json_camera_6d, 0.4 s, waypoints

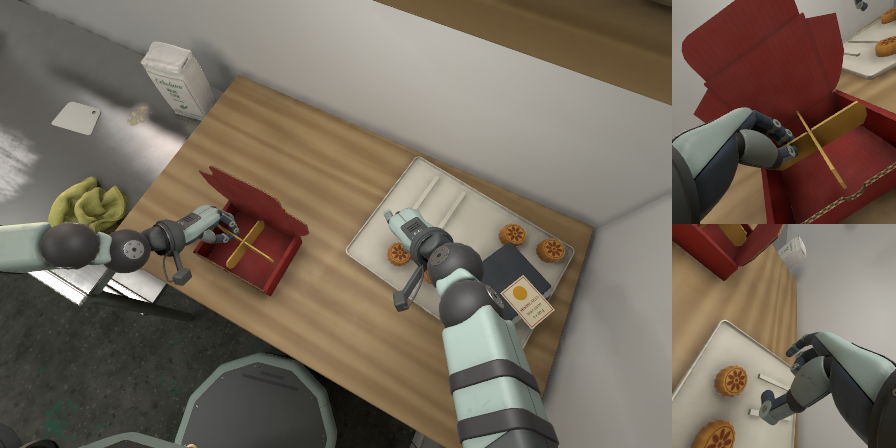R 127 26 650, 18 22 96, -51 -81 28, 38, tips 13 5 95, 13 74 96, 5 37 62, -8 34 55. L -216 21 715, 39 34 86, -44 88 -15, 0, tips 13 -35 104, 19 -45 105, 7 -45 106, -8 -36 47. Base. Camera 1522, -2 -35 -94
{"right": {"position": [0.127, 0.026, 0.650], "rotation": [-0.841, 0.540, 0.031, -0.512, -0.813, 0.279], "gripper": 0.038, "thumb": [0.013, 0.005, 0.095], "index": [0.013, 0.074, 0.096], "middle": [0.005, 0.037, 0.062], "ring": [-0.008, 0.034, 0.055]}, "left": {"position": [-0.216, 0.021, 0.715], "rotation": [0.810, 0.322, -0.491, -0.442, 0.885, -0.149], "gripper": 0.000, "thumb": [0.013, -0.035, 0.104], "index": [0.019, -0.045, 0.105], "middle": [0.007, -0.045, 0.106], "ring": [-0.008, -0.036, 0.047]}, "base": [0.000, 0.000, 0.000]}

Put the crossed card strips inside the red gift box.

{"right": {"position": [0.127, 0.027, 0.650], "rotation": [-0.841, 0.540, 0.032, -0.512, -0.813, 0.279], "gripper": 0.038, "thumb": [0.013, 0.005, 0.095], "index": [0.013, 0.074, 0.096], "middle": [0.005, 0.037, 0.062], "ring": [-0.008, 0.034, 0.055]}, "left": {"position": [-0.216, 0.032, 0.743], "rotation": [0.809, 0.323, -0.491, -0.442, 0.885, -0.148], "gripper": 0.000, "thumb": [0.014, -0.052, 0.096], "index": [0.018, -0.036, 0.101], "middle": [0.004, -0.033, 0.099], "ring": [-0.008, -0.035, 0.047]}, "base": [0.000, 0.000, 0.001]}
